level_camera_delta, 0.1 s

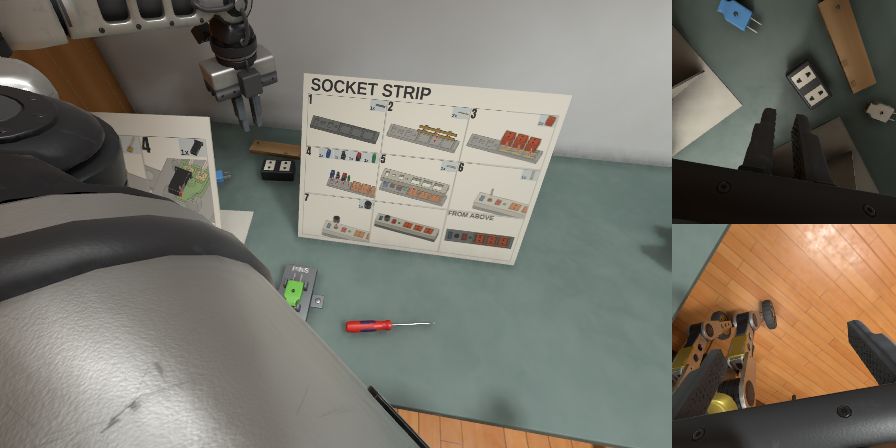R 412 190 -167, 0 100 0, 70 0 -72, 110. L -163 360 519, -4 100 4, 80 1 60, 16. Base. Head 46 53. Camera 1330, 0 80 61, 100 0 0

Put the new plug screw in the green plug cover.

R500500500 L486533541502500502500 B500500500
